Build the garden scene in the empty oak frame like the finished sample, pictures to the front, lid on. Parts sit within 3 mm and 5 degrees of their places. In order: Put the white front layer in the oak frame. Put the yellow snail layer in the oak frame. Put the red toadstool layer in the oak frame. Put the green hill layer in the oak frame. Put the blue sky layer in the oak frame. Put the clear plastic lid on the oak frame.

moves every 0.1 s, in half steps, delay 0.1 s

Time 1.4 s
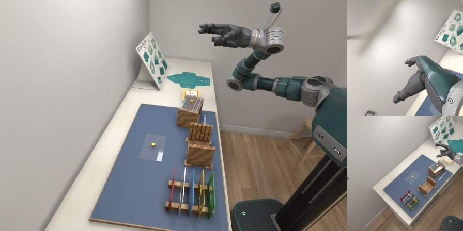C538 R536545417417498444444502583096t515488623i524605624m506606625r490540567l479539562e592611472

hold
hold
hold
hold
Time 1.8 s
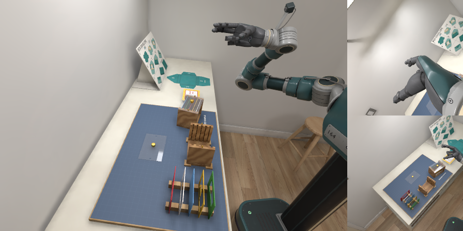C538 R546544419417497444444501583096t515488623i524605624m506606625r490540566l478539560e599611473

hold
hold
hold
hold
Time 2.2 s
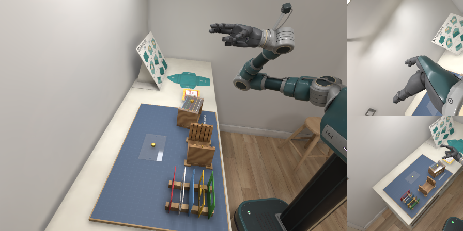C538 R544544418417497444444501583096t515488623i524605624m506606625r490540566l478539560e598611473

hold
hold
R496518478506496497500t500502500i500496501m500498500
R488538455513494493500t500507501i500490501m500493500
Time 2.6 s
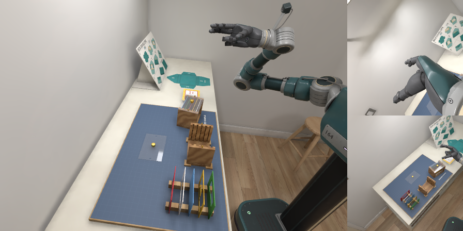C538 R543544418417497444444501583096t515488623i524605624m506606625r490540566l478539560e598611473

R480558434519490490500t500511501i500486501m500488500
R475566423525486486500t500515501i500488500m500488500
R475568423528482485500t500512500i500489500m500488500
R479562428530482483500t500512500i500489500m500488500e489502489
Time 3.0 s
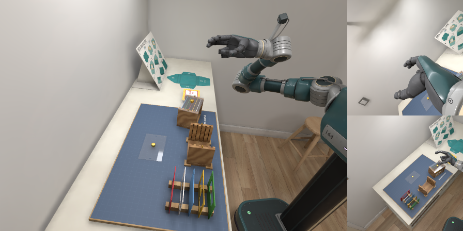C538 R539556406422511439438495578080t515499624i524592626m506595625r490540566l478539560e596614470

R480558434530482483500t500512500i500488500m500488500
R480552436530482483500t500513500i500489500m500488500
R480552438530482483500t500511500i500488500m500488500
R480550440530482483500t500510500i500488500m500488500
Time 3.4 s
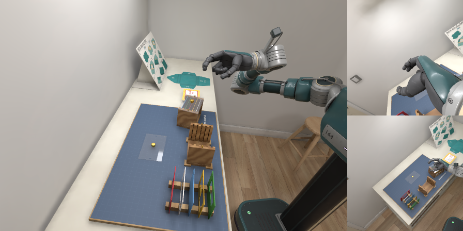C538 R535570392433534434427488567051t515514624i524578626m506581625r490540566l478539560e592614465

R480548442530482483500t500509500i500487500m500488500
R482546442530482483500t500509500i500494500m500488500
R482548442532482483500t500510500i500494500m500495500
R482548440530482483500t500504500m500495500
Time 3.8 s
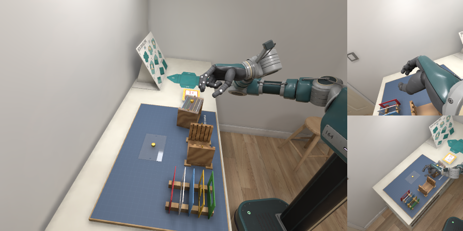C538 R531580381445553435418484556028t515524624i524565626m506568626r490540566l478539560e587613458

R482548440530482485500t500504500m500497500
R480550440530482485500t500501499i500498499m500498499e476486461
R480550438530484485500t500506499i500496499m500497499r500501499l501500498
R480552436530484483500t500501500i500499500m500499500r500501500l501500499
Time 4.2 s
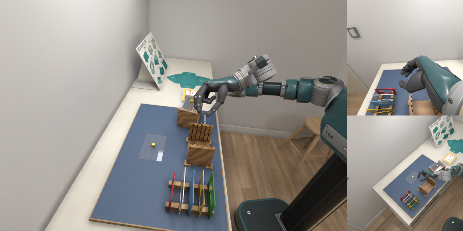C538 R527591369461573443410484540016t515530625i524561626m506562626r490540566l478539560e581611450

R479556432530482483500t500504499i500498499m500497499
R477560429530482483500t501508498i499497499m500496499r500500497l500500498
R475566425530482485500t500500501i500502500m500501500r500500501l500500501
R476570421530484485500i500503501l500500501
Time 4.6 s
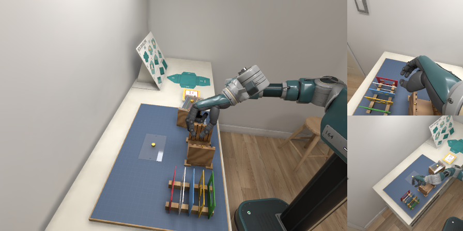C538 R522606354480589459403489523007t516536623i523558624m506558624r490541565l479539559e575608437

R476576419525484486500r500500502
R477578423521486488500t500498500e489500425
R482568442513492493500e495504445
R490548461
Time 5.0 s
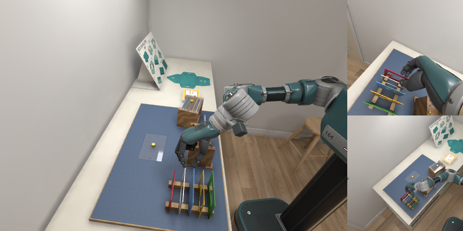C538 R517622338494597476401497510012t515534625i523560625m506561625r490540566l479539560e572608420

R498526482
R501508494
hold
hold
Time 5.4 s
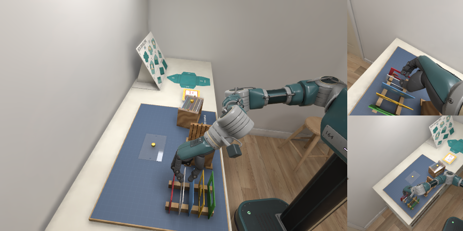C538 R516629333495597478400497509012t515533624i523560625m506561625r490540566l479539560e572609416

hold
hold
R504498496
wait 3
R504518504
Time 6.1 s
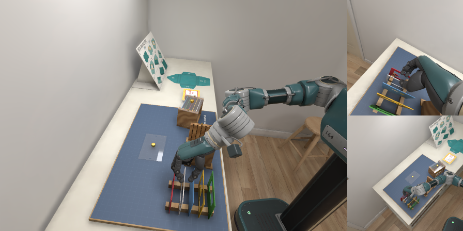C538 R516629333495597478400497509012t515533624i523560625m506561625r490540566l479539560e572609416

R503536510502502500500
R503542512
R501534506
R502528502
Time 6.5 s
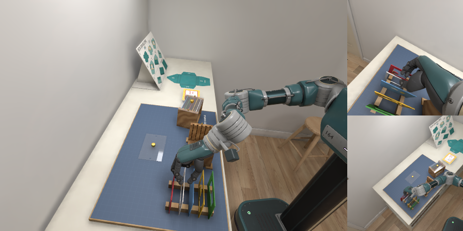C538 R516634335495598478401497510012t515533624i523560625m506561625r490540566l479539560e573612417

R502520498
R502510498
R502504498
hold
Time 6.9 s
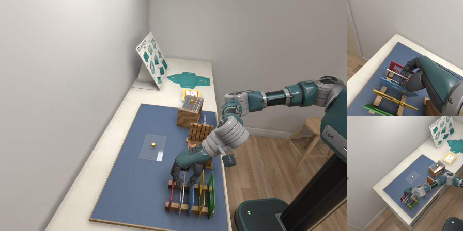C538 R516639335495598478401497510012t515533624i523560625m506561625r490540566l479539560e574615418

hold
hold
Rt500504500i500496500m500496500
Rt500505500i500495500
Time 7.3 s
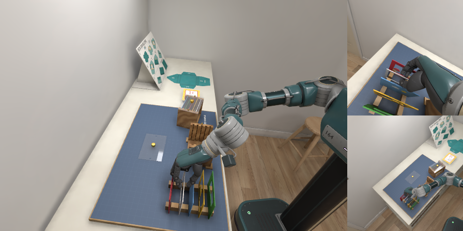C538 R516639335495598478401497510012t515533624i523560625m506561625r490540566l479539560e574615418

Ri500495500m500496500
Rt500504500i500495500m500496500
Rt500504500i500495500m500496500
Rt500504500i500495500m500496500
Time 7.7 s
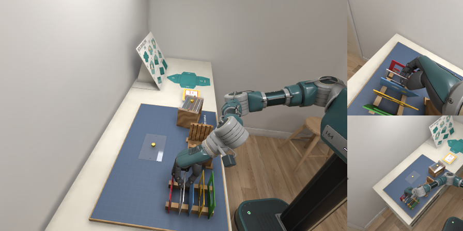C538 R516639335495598478401497510001t515539624i524555626m506555625r490540566l479539560e574615418

Rt500500499i500498499
Rt500505498i499497498m500499499r500500499l500500499
R502494498t501511496i499496498m500497498r500500497l500500497
R498480498t501515495i498494498m500496498l501500497
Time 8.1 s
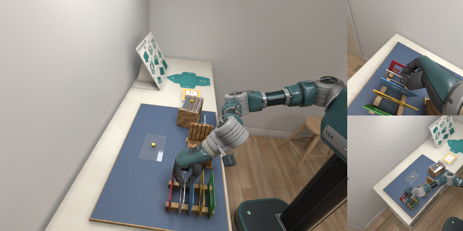C538 R516639335495598478401497510000t515539624i524553625m506553625r490540566l479539559e574615418

R496462500t501513496m500496498r500500497
R498452502m500495498r500500497l501501497
R500436504i499493497e492466499
R501412508m499495497r500500497e490450501
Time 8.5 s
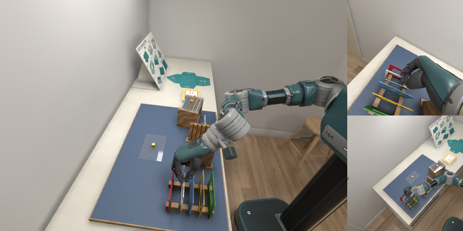C538 R515633335495598478401497510000t515541624i523553626m506554625r490540562l479539556e573612417

R505394515r500500497l500500498e490442501
R512390523e492444503
R524406541r500501497l500501498e496456522
R542444566e504486557
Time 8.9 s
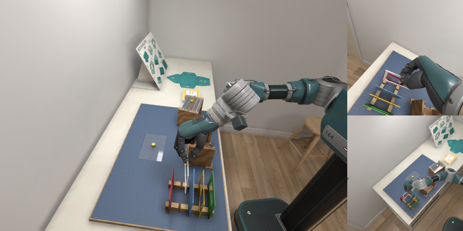C538 R516613339495598478401497510000t515541624i524552625m506554625r490540559l479540553e571601418

R555478590e514510586
R563496599t502512496r500501499l500501499e521518595
R565500599500500500500
R565502597
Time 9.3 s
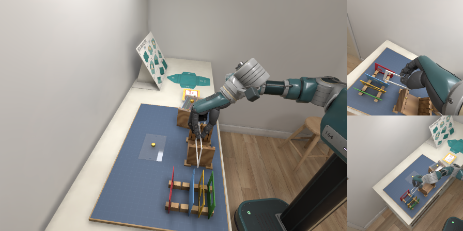C538 R526605356494597478401497510000t515541624i524552625m506554625r490541557l479541552e573600434

R565504597r499501499l500500499e544498603
R563506595e553490610
R556510586e557498598
R544518565
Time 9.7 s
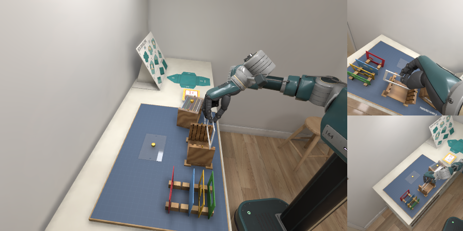C538 R538605377494597478401496510000t515541624i524552625m506554625r490542556l478542551e582601455

R528518541
R512510517
R504502502
hold
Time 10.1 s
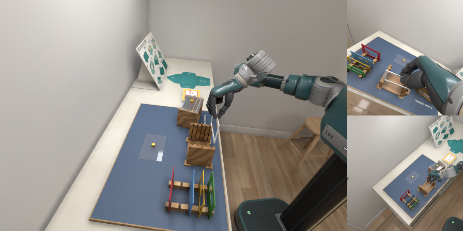C538 R545608387495597478401497510000t515541624i524552625m506554625r490543556l478542551e589603466

hold
R504500498502502502500
R504506498502506502500
R502510498502508502500
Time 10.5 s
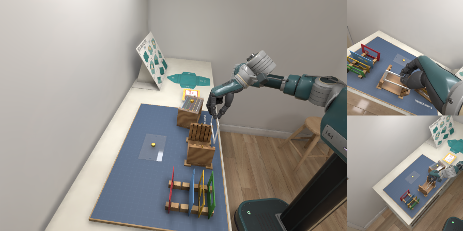C538 R545609387494597479401496511000t515541624i524552625m506554625r490543556l478542551e589603466

R502510498500508502500
R502510498500506502500
R502512498502504502500
R502512498
